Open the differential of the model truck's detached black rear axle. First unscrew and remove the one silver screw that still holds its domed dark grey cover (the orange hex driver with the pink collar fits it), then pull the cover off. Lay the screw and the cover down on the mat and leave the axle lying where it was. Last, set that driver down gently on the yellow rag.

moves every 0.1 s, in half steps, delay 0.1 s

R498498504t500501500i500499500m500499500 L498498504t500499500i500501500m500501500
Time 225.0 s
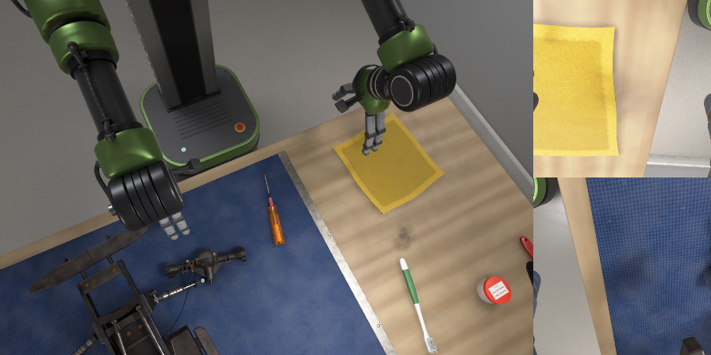C568 R461659300500600500544500410126t500425646i512574647m488574647e433573358 L560659349500600500456500590126t500575645i512426647m488426647e532573406

R500498504496500503500t500509500i500491500m500491500 L497498501500498500500t500491500i500509500m500509500
R501500503489500508500t500512500i500488500m500488500 L496496495498494499500t500488500i500512500m500512500
R505502503477502518500t500511500i500489500m500489500 L490494484496488498500t500489500i500511500m500511500
R508502502463504528500t500510499i500490499m500490499 L487492473495480497500t500489500i500511500m500511500
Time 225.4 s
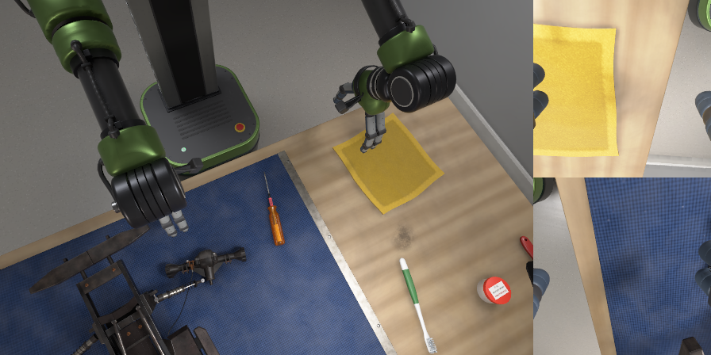C568 R461659300499600498544499410117t500432646i512566647m488566647e433573359 L560659348500600500455500589117t500568646i512434647m488434647e532572406

R513500505448506536500t500511500i500489500m500489500 L482488461493472496500t500489500i500511500m500511500
R515494506434508540500t500511500i500489500m500489500 L476484456494464495500t500489500i500511500m500511500
R515482510423508539500t500512500i500488500m500488500 L472476449497460494500t500489500i500511500m500511500
R514470512414508534500t500511500i500489500m500489500 L469470452499458493500t500489500i500511500m500511500
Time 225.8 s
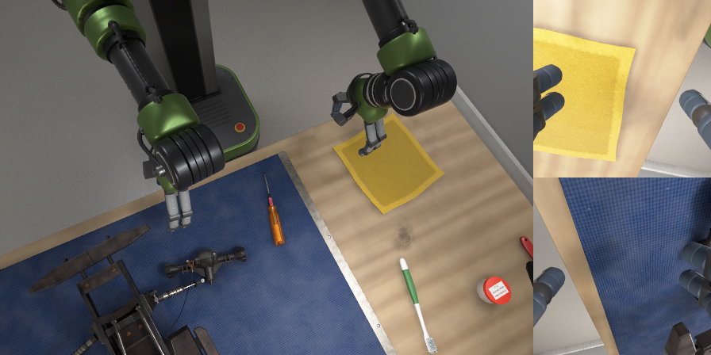C568 R463659300477592469543480412088t500447646i512552647m488552647e435580369 L557657341503600497441504580088t500553646i512448647m488448647e532569403

R513458518411506528500t500511500i500489500m500489500 L466460453502456492500t500489500i500511500m500511500
R511446522408504520500t500511500i500488500m500488500 L462452456505456491500t500489500i500511500m500511500
R511436531408500508500t500512500i500488500m500488500 L460442455508458488500t500489500i500512500m500512500
R510430537407496497500t500512500i500488500m500488500 L457434457511458488500t500499500i500501500m500501500
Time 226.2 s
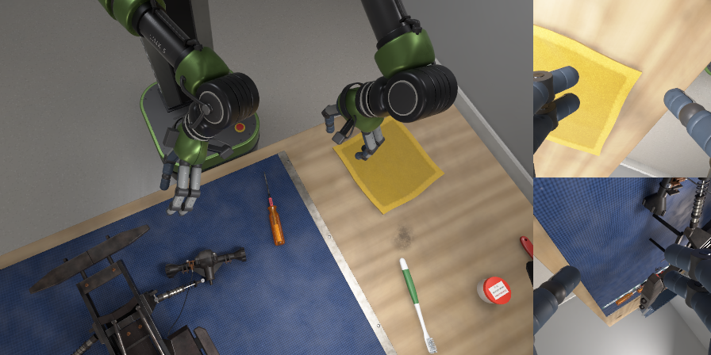C568 R465652301463561430545446429062t500460646i512538647m488538647e434589386 L552651332509600500423507563063t500540646i512460647m488460647e531565398

R509424543409492484500t500512500i500488500m500488500 L455426456512456486500t500487497i500510498m500510498
R508420549412486474500t500507499i500495499m500495499 L451418456513456484500t500495500i500504500m500504500
R507416556420482463500t500521493i500483495m500483495 L448412453511454483500t500486497i500511498m500511498
R505414559427476453500t500507498i500495499m500495499 L444408451507454481500t500473491i500522495m500522495
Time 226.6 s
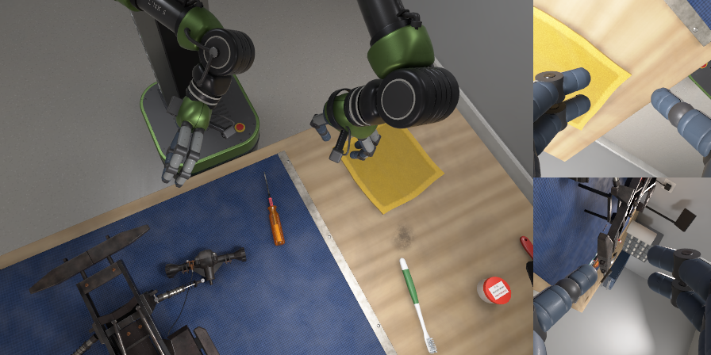C568 R467639307471522407541415467038t500472645i512527646m488527646e423596402 L545640325516598510410510543046t500531645i512468646m488468646e527559392

R504412561437470443500t500516495i500487497m500487497 L441406449504452484500t500502500i500500501m500500501
R503412563446464434500t500492503i500505502m500505502 L439404448500452487500t500509503i500495502m500495502
R502412562455458430500 L436402444495452493500t500516505
R499410563464454427500 L435400439489454499500
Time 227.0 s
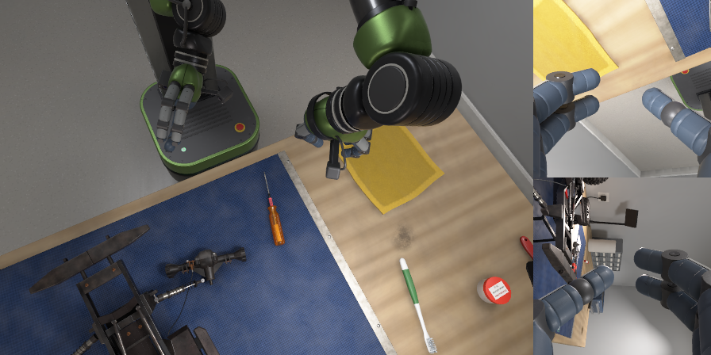C568 R468624317489495401512401504020t500482643i512519645m488519645e405600416 L536624316521596517403518518038t500528645i512473647m488473647e522553387

R497408562471450426500i500504501m500504501 L432398435484456505500i500498500m500498500
R493404562477448427500t500498501 L429394432479460514500
R489406560480450434500 L433396434476466519500
R487414556481454441500 L442404438475472523500
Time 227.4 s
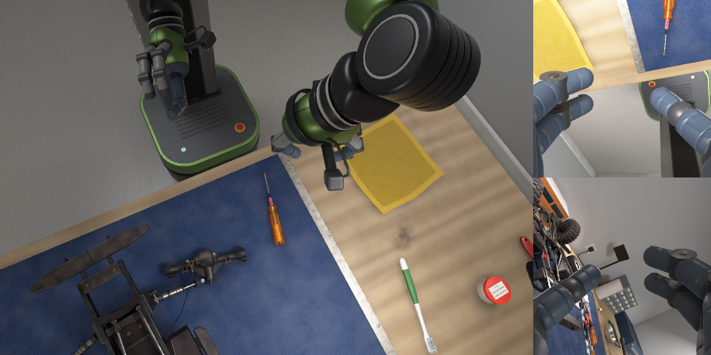C568 R468608326511479403468407517034t500474645i512525646m488525646e386597428 L525608304514598513401515492044t500531645i512470647m488470647e519550384

R487430547486464454500 L453420451477480522500
R489450535488474467500 L467440465482488518500
R492468520492484480500 L482462479487494511500
R496482512 L491480491
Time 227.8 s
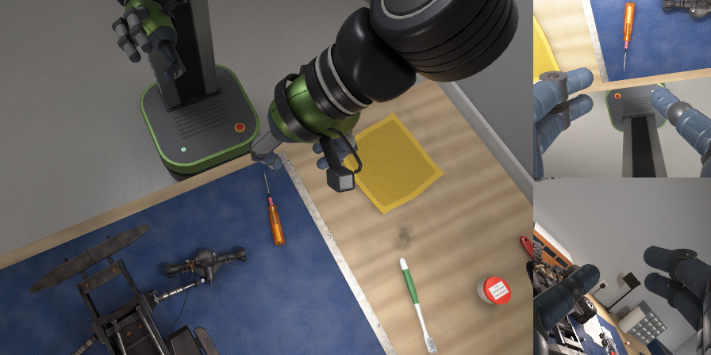C568 R466597334523468408442420514034t500474646i512525646m488525646e375593438 L517595296502600502402502480044t500531645i512470647m488470647e518548383

hold
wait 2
R501500503
hold
hold
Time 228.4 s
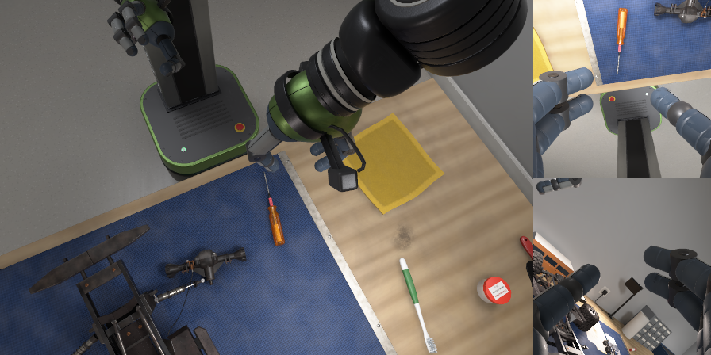C568 R466596334524466409440421514034t500474646i512525646m488525646e374592440 L516594294500600500402500480044t500531645i512470647m488470647e518548383

L501498507
hold
hold
hold
hold
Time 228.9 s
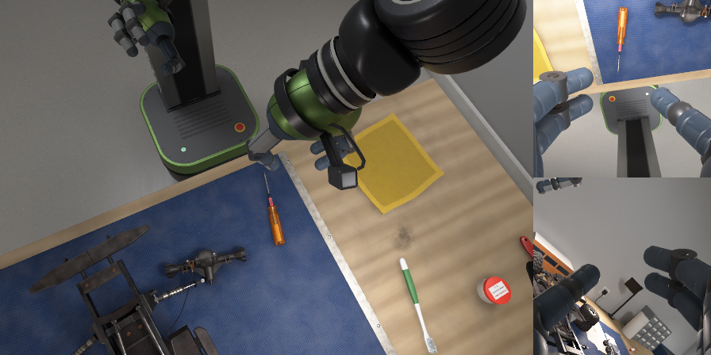C568 R466596334524466409440421514034t500474646i512525646m488525646e374592440 L516594295500600500402500480044t500531645i512470647m488470647e518549383

R501500503 L500500504
R501506503e503508499 L500506504e501504498
R501516503e502518501 L500516504e501514498
R500528504e502532501 L501526503e501526498
R500540504e502542501 L501538503e501538498
R500550504e502550501 L501548503e501546498
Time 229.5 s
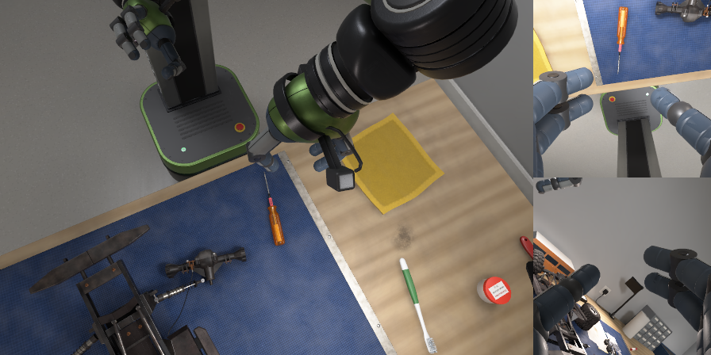C568 R466598334524466409440421514034t500474646i512525646m488525646e374594440 L516596295500600500402500480044t500531645i512470647m488470647e518551383

R501560503e503554499 L501558503e501550498
R501566503e503556499 L499564502e500552500
R501560503e503556499 L498560504e500552500
R501556503e503556499 L500556504e500552500
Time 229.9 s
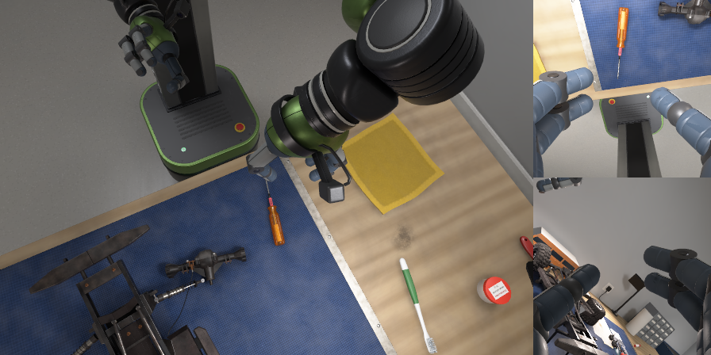C568 R466608334524466409440421514034t500474646i512525646m488525646e374602440 L516606295500600500402500480044t500531645i512470647m488470647e518559383

R501552503e503554499 L500552504e501552498
R500550504e502554501 L501550503e501550498
R500552504e502556501 L501552503e501550498
R500554504e502556501 L501554503e501552498
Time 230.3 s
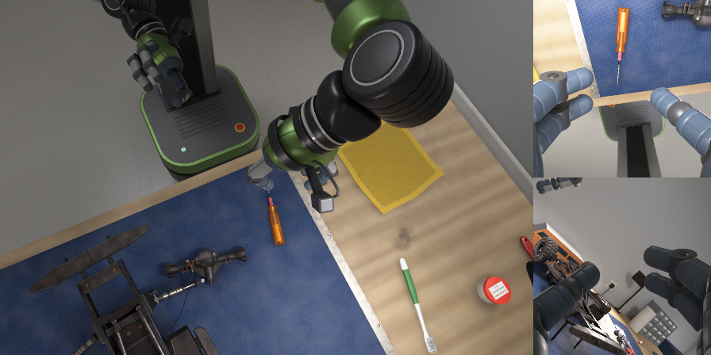C568 R466616334524466409440421514034t500474646i512525646m488525646e374611440 L516614295500600500402500480044t500531645i512470647m488470647e518569383

R501558503e503556499 L500556504e501552498
R501554503e503554499 L500554504e501550498
R501552503e503554499 L499550502e501550498
R501552503e503556499 L499552502e501550498
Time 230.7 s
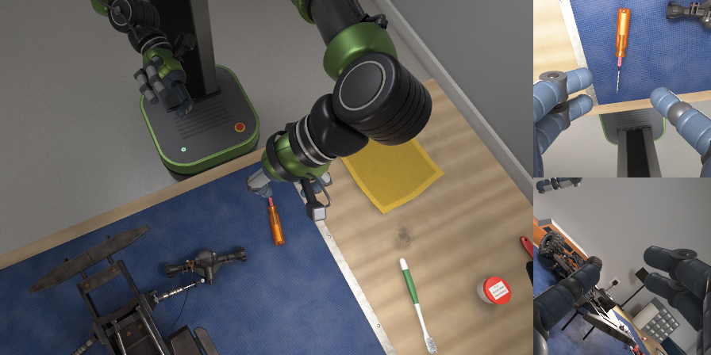C568 R466625334524466409440421514034t500474646i512525646m488525646e374620440 L516623295500600500402500480044t500531645i512470647m488470647e518578383

R499552502e502556501 L499550502e501552498
R499554502e502556501 L500554504e501552498
R501552503e502556501 L501550503e501552498
R501554503e503556499 L501552503e501552498
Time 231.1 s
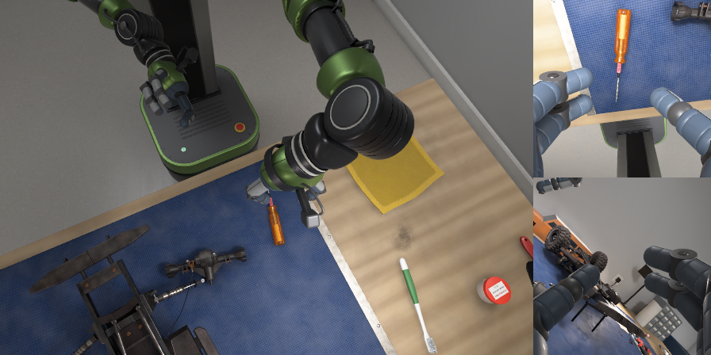C568 R466635334524466409440421514034t500474646i512525646m488525646e374629440 L516633295500600500402500480044t500531645i512470647m488470647e518587383

R501554503e503556499 L501552503e501552498
R501554503e503556499 L500552504e501552498
R500552504e502554501 L500552504e501552498
R500552504e502554501 L501552503e501552498
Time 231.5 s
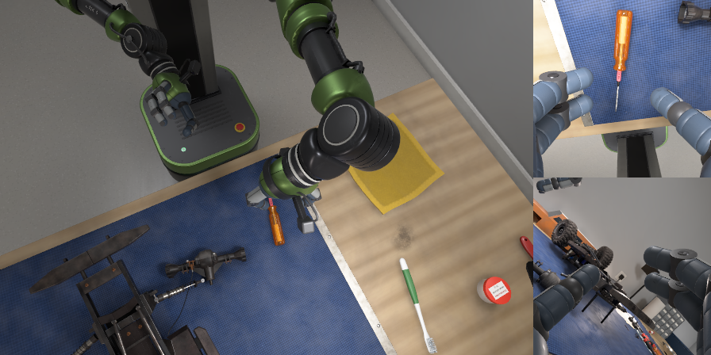C568 R466644334524466409440421514034t500474646i512525646m488525646e374638440 L516642295500600500402500480044t500531645i512470647m488470647e518596383

R501552503e502556501 L501552503e501552498
R501556503e503556499 L499556502e501552498
R501554503e503556499 L499554502e501552498
R501552503e502556501 L499552502e501552498
